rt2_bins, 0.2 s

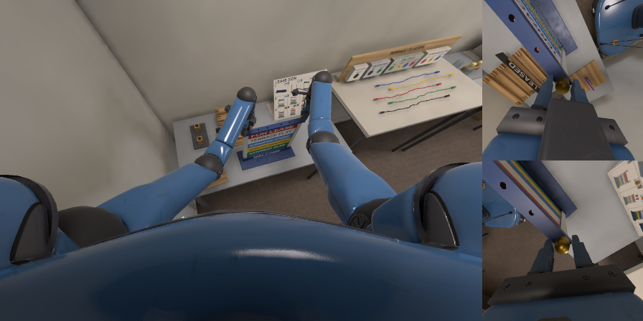R 670 -356 352, 0 0 -100, 96 -29 0, 37. L 587 -39 352, -1 0 -100, -87 50 1, 37. Base. Camera 92 -2 1039, 43 -1 -90, -3 -100 0

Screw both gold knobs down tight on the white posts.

0 127 128 128 127 128 218 155 128 128 128 130 127 218 155 128 128 128
